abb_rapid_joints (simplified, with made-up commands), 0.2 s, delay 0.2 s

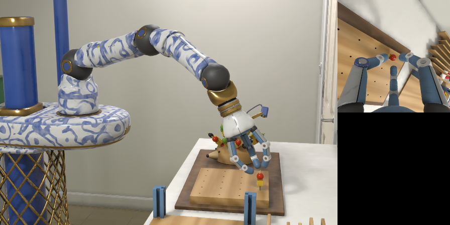R joints 19 68 -35 50 55 48 27, 705 -368 99, 45 -12 -88, 5 -99 16, 29, tips 0 -23 147, 19 11 147, -19 11 147. Torso joints 570. Base. Camera 765 -1654 503, -22 95 -20, 98 22 -1
MoveAbsJ [18.7,68.5,-35.3,49.7,54.7,47.5,27.4], v10, fine, tool0;
g_MoveTo 28.8;
Set_thumb [0.0,-22.8,146.8];
Set_index [19.3,11.1,146.7];
Set_middle [-19.4,10.9,147.1];
Set_torso [570.5];
Set_base [0.0,0.0,0.0];

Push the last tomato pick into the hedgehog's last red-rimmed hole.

MoveAbsJ [20.2,73.2,-34.8,44.1,54.6,47.1,29.3], v150, fine, tool0;
g_MoveTo 30.9;
Set_thumb [0.0,-23.7,146.8];
Set_index [20.4,12.0,147.1];
Set_middle [-20.3,11.3,147.1];
Set_base [-0.2,0.0,0.0];
